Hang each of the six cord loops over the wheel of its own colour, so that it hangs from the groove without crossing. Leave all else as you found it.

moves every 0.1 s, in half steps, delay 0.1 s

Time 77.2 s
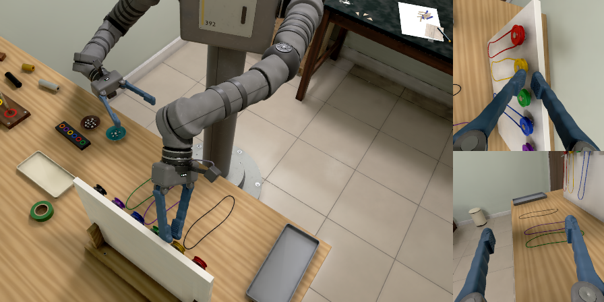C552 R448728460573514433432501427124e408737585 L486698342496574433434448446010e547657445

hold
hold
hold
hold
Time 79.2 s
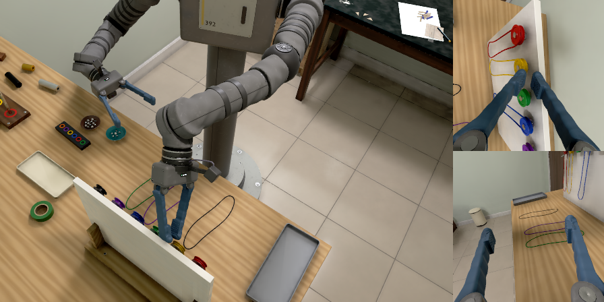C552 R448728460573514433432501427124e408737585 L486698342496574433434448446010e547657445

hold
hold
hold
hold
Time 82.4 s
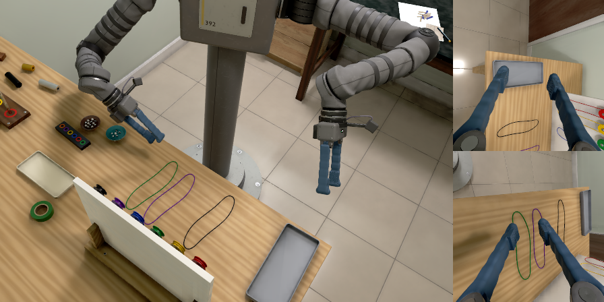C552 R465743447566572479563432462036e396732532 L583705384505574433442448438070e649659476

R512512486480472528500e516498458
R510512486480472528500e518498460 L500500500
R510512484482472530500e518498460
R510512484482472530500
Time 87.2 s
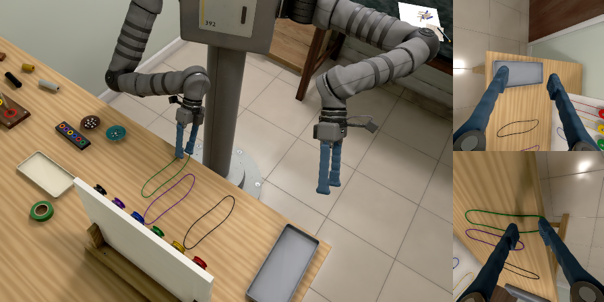C552 R485766450488588455557543570036e423742512 L583705384505574433442448438070e649659476

R510496522
R510524522
R508546514
R502544506
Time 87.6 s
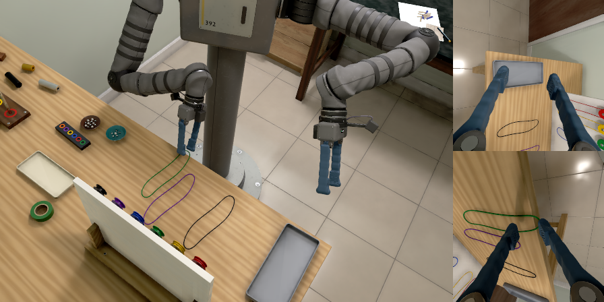C552 R487767453489588455557543570036e425743514 L583705384505574433442448438070e649659476

hold
hold
R502500500500500500464
hold
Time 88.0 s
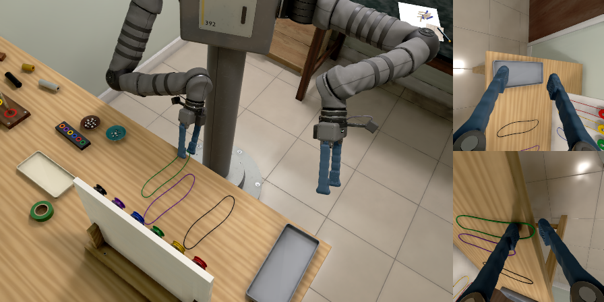C552 R487771454488588455557543570036e423743515 L583705384505574433442448438070e649659476

hold
hold
hold
hold
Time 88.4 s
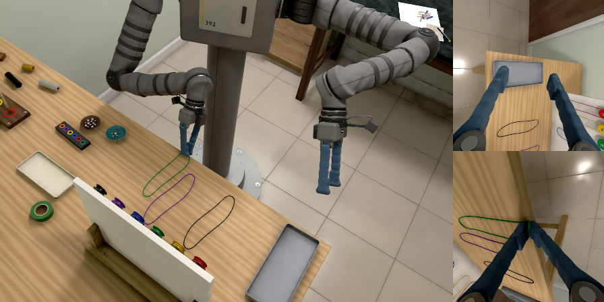C552 R487771454488588454557544570001e423743515 L583705384505574433442448438070e649659476

hold
hold
hold
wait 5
R498492498498500496500
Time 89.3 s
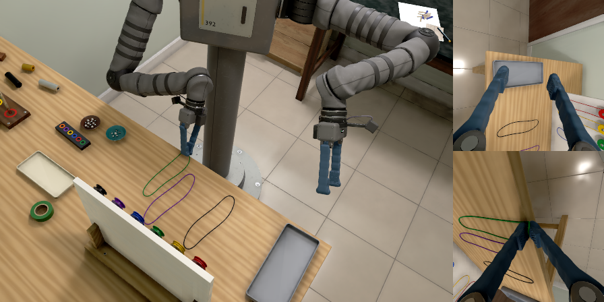C552 R487771454488588454557544570000e423743515 L583705384505574433442448438070e649659476

R496478494496500494500
R490450486494500492500
R488424480492502492500
R484402472492502492500e498482468
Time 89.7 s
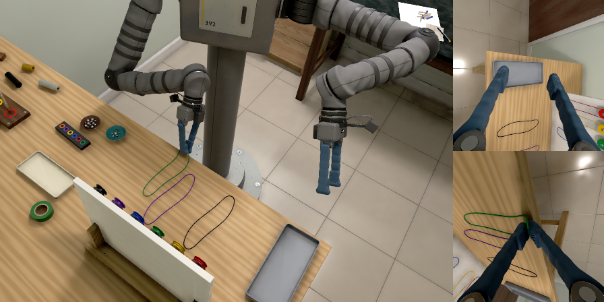C552 R486765452491587452558543569000e422742515 L583705384505574433442448438070e649659476

R480390466492502492500e476450436
R476386460492500492500e444406408
R472386456492500492500e422372400
R470392456492500492500e418358412
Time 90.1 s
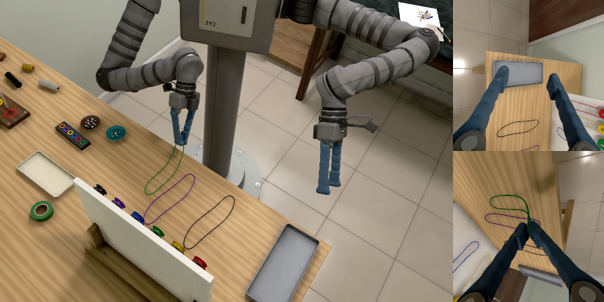C552 R482746446495585448561544566000e418735505 L583705384505574433442448438070e649659476

R470398456494502492500e424360434
R470410456494502492500e444396462
R470422454494500492500
R470436454492500492500
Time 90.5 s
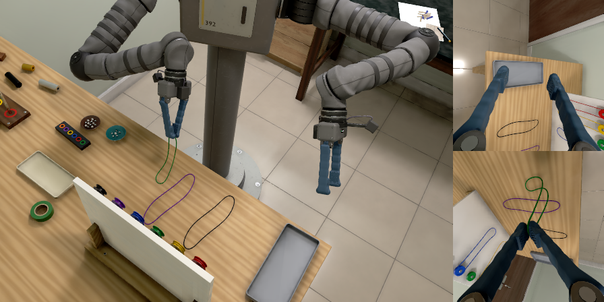C552 R477728438498583444564544563000e405711492 L583705384505574433442448438070e649659476

R470446454492500492500
R470456454492500492500
R470464454492500492500
R474468448492502492500
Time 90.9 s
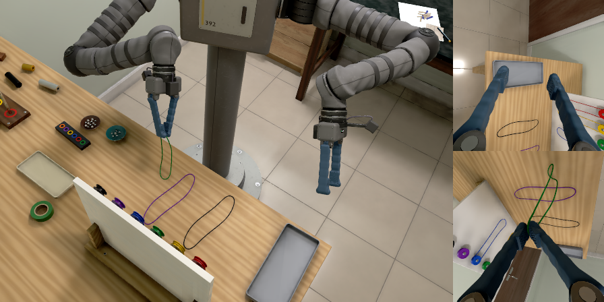C552 R472719430502580440566544561000e401707493 L583705384505574433442448438070e649659476

R482468440490502492500e510514502
R492466430490502492500e522514488
R500462420490500492500e530508478
R508456410e540492462
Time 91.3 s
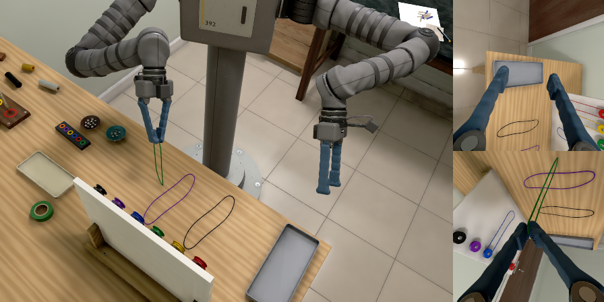C552 R469713419506577436569543559000e402708493 L583705384505574433442448438070e649659476

R514452400496500496500e550480448
R524458390e564476440
R532464382
R536470378
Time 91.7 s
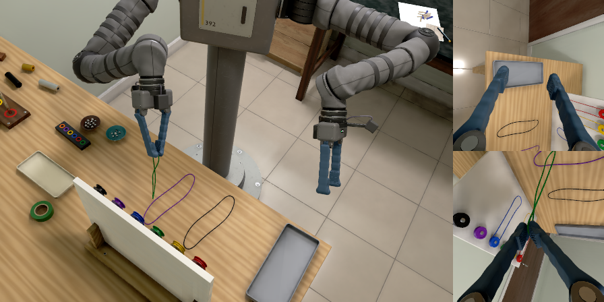C552 R471705401508576435570542558000e410706484 L583705384505574433442448438070e649659476

R536472376
R536472376
R536472378
R534474386
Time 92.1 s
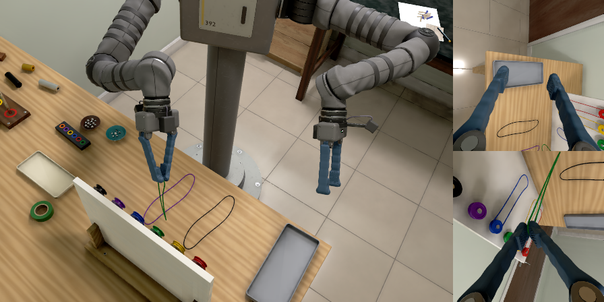C552 R478701378508576436570542558000e424698473 L583705384505574433442448438070e649659475

R530478398
R526482416
R522484430
R516486446
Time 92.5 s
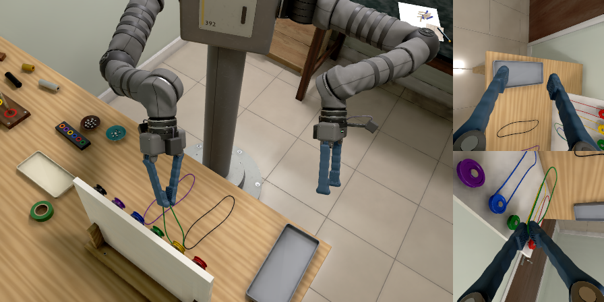C552 R483697361508576436570542558000e437688466 L583705384505574433442448438070e649659476

R512490460
R506494478
hold
hold
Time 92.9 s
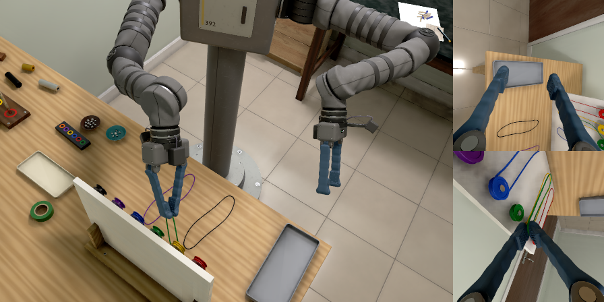C552 R485695354508576435570543558000e444682463 L583705384505574433442448438070e649659476

R502500500498500500500
hold
hold
hold
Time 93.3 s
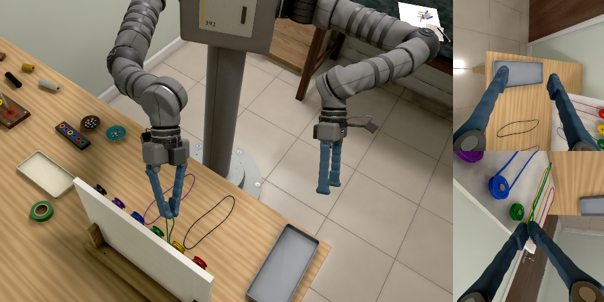C552 R485695354508575434570543558000e444682463 L583705384505574433442448438070e649659476

hold
hold
hold
hold
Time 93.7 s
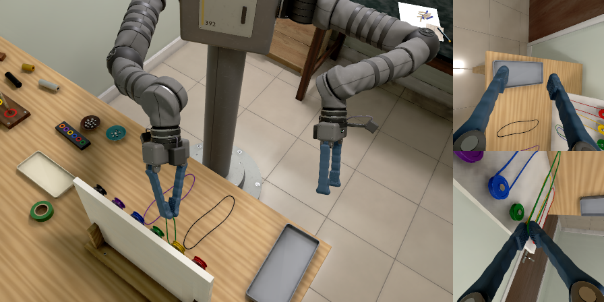C552 R485695354508575434570543557000e444682463 L583705384505574433442448438070e649659476

hold
hold
hold
hold
